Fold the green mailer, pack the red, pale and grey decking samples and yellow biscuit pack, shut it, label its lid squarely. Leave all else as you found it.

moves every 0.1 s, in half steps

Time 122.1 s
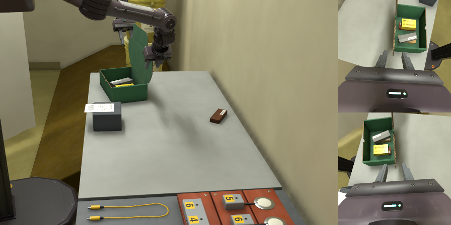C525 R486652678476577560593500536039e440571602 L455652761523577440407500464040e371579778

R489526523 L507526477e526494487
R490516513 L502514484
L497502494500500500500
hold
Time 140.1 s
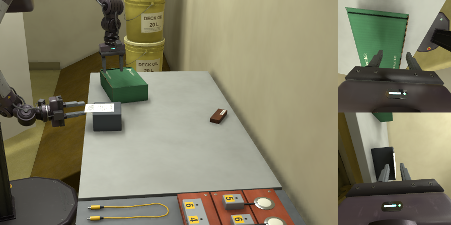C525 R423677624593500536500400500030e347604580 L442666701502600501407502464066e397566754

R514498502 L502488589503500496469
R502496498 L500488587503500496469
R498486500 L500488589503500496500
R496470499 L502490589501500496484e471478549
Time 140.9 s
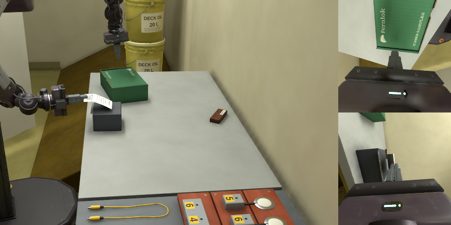C525 R426664625593500536500400500000e349596569 L444662739508600503407508464000e385559774

R498460498
hold
hold
R498498502
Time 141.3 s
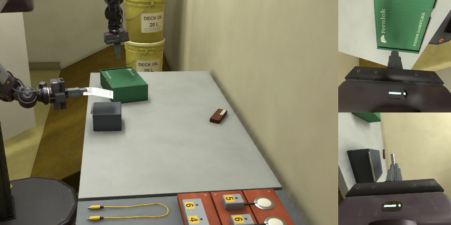C525 R426659624593500536500400500000e350593565 L444662739507600503407508464000e386559774

R500498514
R507500551500496500500
R515502585500492500500
R517502597500492500500
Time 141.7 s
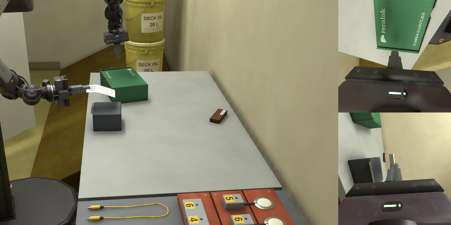C525 R428659635592500539500400500000e351596568 L444662739508600503407508464000e386559774

R517502599500492500500
R517500599500490500500
R515502597500490500500
R515502595500490500500
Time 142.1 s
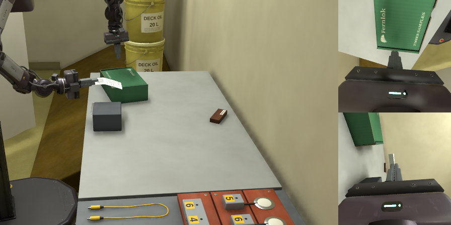C525 R433660657589500545500400500000e355604576 L444662739507600503407508464000e386559774

R515502597500492500500
R517502597500492500500
R517502597500490500500
R515502595498490500500
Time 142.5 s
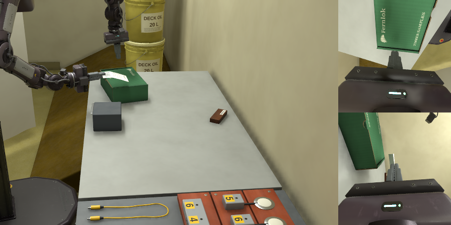C525 R436661675587499549500400499000e359612587 L444662739508600503407508464000e386559774

R515502595498492500500
R515502597500490502500
R516510593500490502500
R515528583500492500500
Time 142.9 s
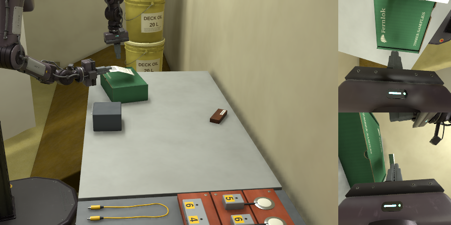C525 R441662699583500556500400500000e365618601 L444662739508600503407508464000e385559774

R511534568500492500500
R505520537
hold
R497500495
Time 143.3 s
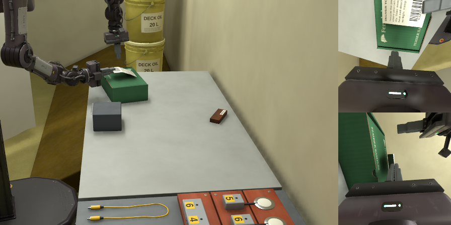C525 R443667709581500559500400500000e367620611 L444663739507600503407508464000e385559774

hold
R498502498
R500514500
R500522500499500504500 L503500490
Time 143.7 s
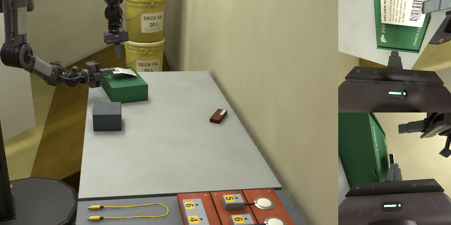C525 R443668709581500559500400500000e367620611 L444662739508600503407508464000e385559774

R498516500494500517500 L517504464
R496510497490500529500 L530508440
R495508495487500535500 L534508428
R497508495487500535500e510496471 L534508430
